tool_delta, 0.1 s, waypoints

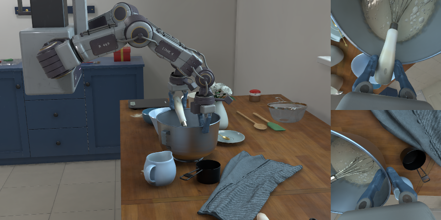R 127 458 1346, 1 100 0, 41 -1 -91, 3. L 44 428 1547, -3 100 7, -93 0 -36, 32. Base. Camera 1351, 0 28 96, 100 1 0

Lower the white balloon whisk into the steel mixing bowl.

R501499500500499501497 L500500499500500500468 B500500500
